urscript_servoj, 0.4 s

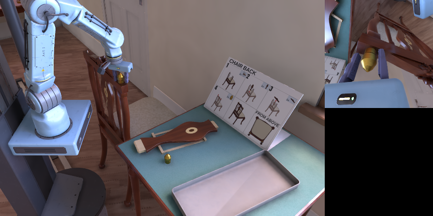R joints 36 15 73 132 -34 54 -36, 347 149 981, 0 -1 -100, -95 31 0, 44. Torso joints 474. Base. Camera 568 -906 1645, -1 78 -62, 100 1 0
servoj([0.6353, 0.2611, 1.2746, 2.2997, -0.6005, 0.9367, -0.6244])
rq_move(98)
set_torso([0.474])
set_base([0.000, 0.000, 0.0000])

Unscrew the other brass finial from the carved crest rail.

servoj([0.3956, 0.2204, 1.0079, 2.2542, -0.5070, 0.9301, 0.1427])
set_base([0.000, 0.000, 0.0006])
